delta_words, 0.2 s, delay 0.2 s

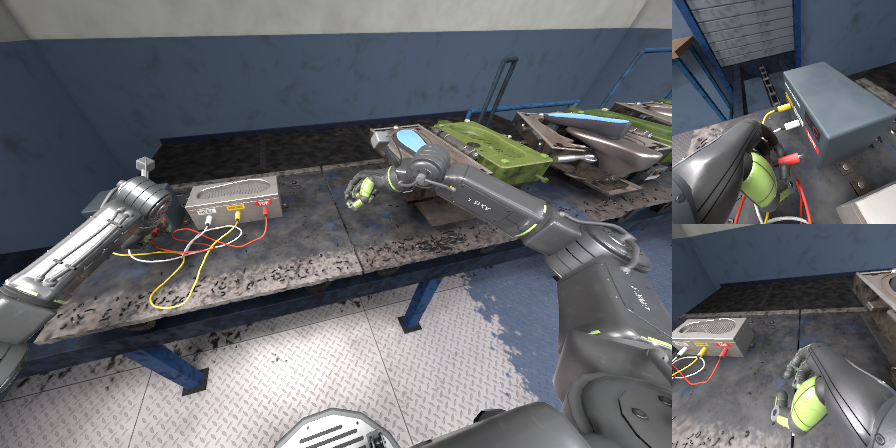R 24 351 464, -66 74 -13, -9 9 99, 9, tips 17 30 106, 18 65 108, 6 43 74, -10 40 66, -21 40 59. L -477 422 423, -5 88 46, 96 -8 25, 3, tips 17 -34 106, 19 -58 108, 6 -45 62, -10 -43 56, -22 -42 51. Base. Camera 473, 0 68 74, 100 1 0

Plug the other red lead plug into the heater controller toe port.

R right 0 open 1t500499500i500500500m500500500r500500500l500500500 L left 19 down 19 away 8 ccw 4 tipleft 1 close 3t500495498i501506497m500500500r500500500l501501501 B500500500
